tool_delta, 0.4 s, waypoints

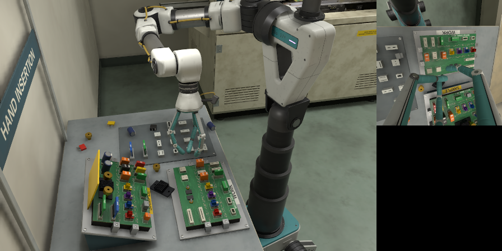R 4 762 848, 3 96 -27, -41 -23 -88, 35, tips 0 19 187, 23 14 199, -23 13 199. Base. Camera 892, 0 61 79, 100 1 0

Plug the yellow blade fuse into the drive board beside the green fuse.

R455498506504494569501t500500500i500500500m500500500 B500500500
